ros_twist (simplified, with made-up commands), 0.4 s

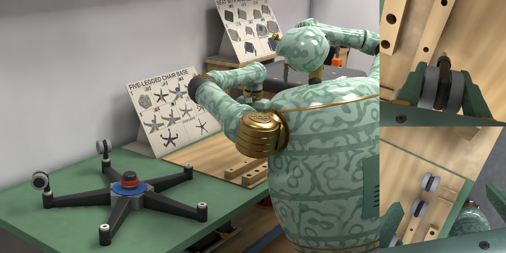R 477 -329 273, 18 -15 -97, -64 -77 0, 110. L 496 -99 126, 1 -1 -100, 92 40 0, 42. Base. Camera -811 1169 758, 76 -57 -32, -60 -80 0

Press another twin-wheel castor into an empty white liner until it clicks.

right_twist: {linear: {x: 0.000, y: -0.001, z: 0.000}, angular: {x: 0.00, y: 0.00, z: 0.00}}
right_gripper: {position: 0.110}
left_twist: {linear: {x: 0.000, y: 0.000, z: 0.000}, angular: {x: 0.00, y: 0.00, z: 0.00}}
left_gripper: {position: 0.032}
cmd_vel: {linear: {x: 0.043, y: -0.200}, angular: {z: 0.568}}
